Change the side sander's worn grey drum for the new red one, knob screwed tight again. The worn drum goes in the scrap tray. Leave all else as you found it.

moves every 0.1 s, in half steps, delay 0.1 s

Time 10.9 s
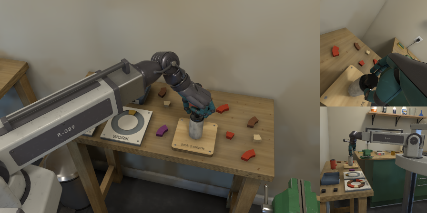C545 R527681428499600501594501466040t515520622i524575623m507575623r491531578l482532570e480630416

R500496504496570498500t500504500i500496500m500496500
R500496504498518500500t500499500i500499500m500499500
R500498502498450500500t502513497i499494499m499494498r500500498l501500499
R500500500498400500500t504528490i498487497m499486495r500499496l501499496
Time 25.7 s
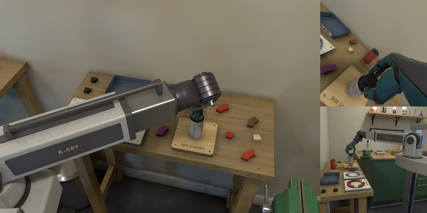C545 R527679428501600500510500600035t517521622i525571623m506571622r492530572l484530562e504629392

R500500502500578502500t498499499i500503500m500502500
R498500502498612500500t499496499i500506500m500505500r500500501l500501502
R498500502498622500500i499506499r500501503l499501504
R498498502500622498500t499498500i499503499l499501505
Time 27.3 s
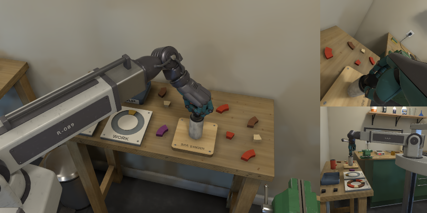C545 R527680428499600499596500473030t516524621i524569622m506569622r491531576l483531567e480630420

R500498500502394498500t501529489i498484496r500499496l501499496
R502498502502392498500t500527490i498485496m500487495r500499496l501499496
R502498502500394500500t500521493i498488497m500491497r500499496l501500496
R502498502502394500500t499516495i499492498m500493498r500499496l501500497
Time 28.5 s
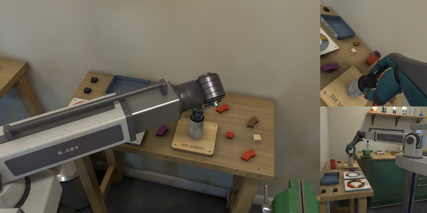C545 R527679428500600500505500600036t517520622i524571623m506571622r492530571l483530561e506629392

Rt498497500m500504500r500501503l500500504
R498500502500502500500m501504501l499502507
R498500500498536500500t499501500r500501503
R498500500498584500500r499501503
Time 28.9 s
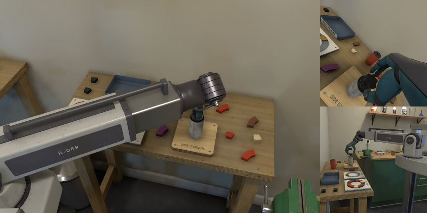C545 R527679428500600500508500600043t515517622i524576623m506575623r492531574l483531566e506629392

R498500500498614500500l500501502
R498500502500622498500r500500502l500501502
R498498502500622498500l500501502
R498498502500618498500
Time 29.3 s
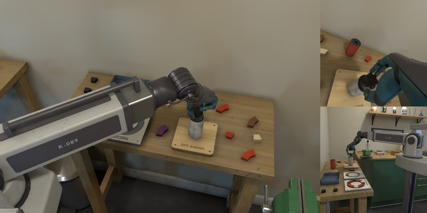C545 R527679428498600500578501563042t515519622i524576623m507576623r491531578l482532569e489629396

R498498504498618496500
R500500504496622498500m500499500l500500501
R500498502496624498500t500504500i499496500m500496500
R500498502496622498500t500505500i499495500m500495500
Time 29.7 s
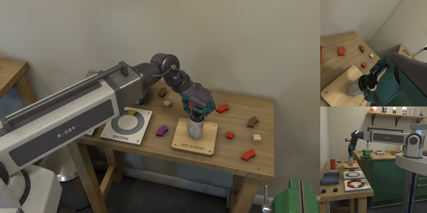C545 R527679428499600501595502470040t515519622i524575623m507575623r492531578l482533570e480629417

R498498502496598498500i500495500m500495500
R500498504496558500500t501500500i500499500m500499500
R500500502498496500500t502514497i499494499m499494498r500500498l501500499
R500500502498430500500t503527491i498487497m499488495r500499496l501499496
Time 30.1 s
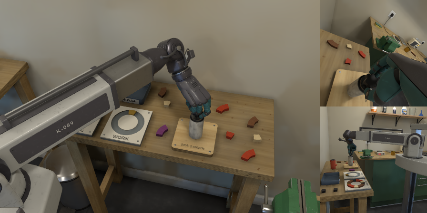C545 R527679428500600500573500431035t515521622i524572623m507571623r492531578l482532570e485629428

R500500500500390500500t502527490i499487497l502499496
R500500500500378500500t501528490i499487497m500488496r500499496l502499496
R500498502500378498500t501529489i498486497m500487496r500499496l501499496
R500498502502380498500i498486497m500487495r500499496l501499496
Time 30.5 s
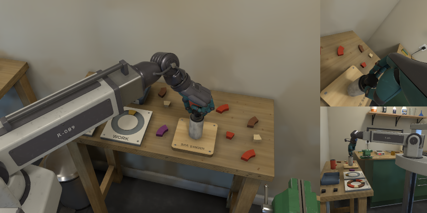C545 R527679428499600499599501512030t516524621i524570623m506569622r492530574l483531564e480629408

R502498502502384498500t501524491i498488497m500489496r500499496l501499496
R502498502502384500500t500520493i499490498m500491497r500499496l501500496
R502498502502382500500t500512497i499494499m500495498r500500499l500500499
R502498502504378500500t500501500i500499500m500499500r500501502l500500502
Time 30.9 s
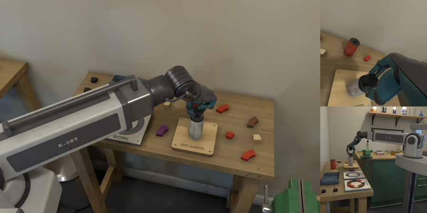C545 R527679428500600498557502582031t515524621i524570623m506569622r492529570l484530560e492629394

R502498504504394500500t500501500i500501500m500501500
R500498504504432500500t500500499
R500498502502490500500t499501499i500501500m500501500
R500500502500558502500t499501499i500502500m500502500
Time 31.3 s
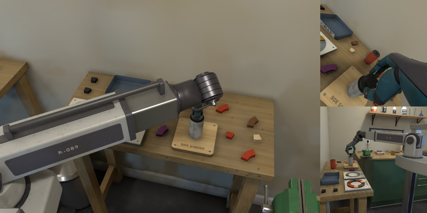C545 R527679429501600500510500600035t517521622i524571623m506570622r492530572l484530562e504629392

R500500502498604502500t498498500i500504500m500504500
R498500502500620500500t499497500i500504500m500504500
R498500500500620498500r500500501l500500502
R498498502500620498500i500501500m500502500r500501503
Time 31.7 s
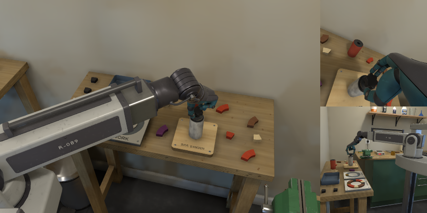C545 R527679428499600500573501568041t515519621i524575623m506574622r492530572l484530562e490629395

R500498502498618498500l499500503
R500498502496620498500r499501503l499502505
R500498502496622498500t500503500i500498500m500498500r499501503l499502507
R498498504496622498500t500505500i500496500m500496500
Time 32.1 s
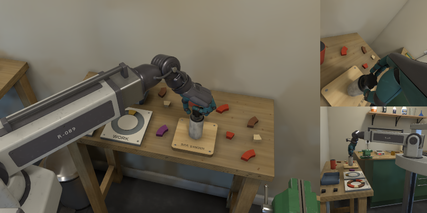C545 R527679428498600501599502488043t515518621i524576623m506576622r491531576l483531567e480629410

R498498504496608498500r500500501
R500498504496572498500t500504500i500496500m500496500
R500500502498518500500t501502500i499500500m500499500
R500502502498448502500t502520495i499492499m500492498r500499496l501500498
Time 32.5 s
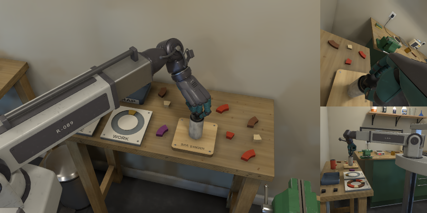C545 R527679428501600501573500431035t515521622i524572623m506571622r491532579l482532570e484629428

R500500502498400502500t504532488i498485497m500486495l501499496
R500500500500380500500t503534486i499484496m499485494r500499496l502499496
R502500500502378498500t502533486i498484496m499484494r500499496l502499496
R502498502502380498500t502535485i498481495m499482493r500499496l502500496
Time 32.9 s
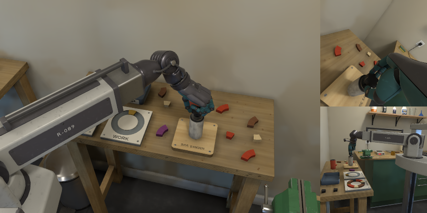C545 R527679428499600499600501494030t517525621i524570623m506569622r491531575l483531566e480629415

R502498502502382498500t501531487i498484496m500484494r500499496l501499496
R502498502502382498500t500527490i499487497m501487496r500499496l501499496
R502498502502382498500t500518494i499491498m501492497l501500498
R502498504502380500500t500506499i500497500m500497499r500500501l500501501
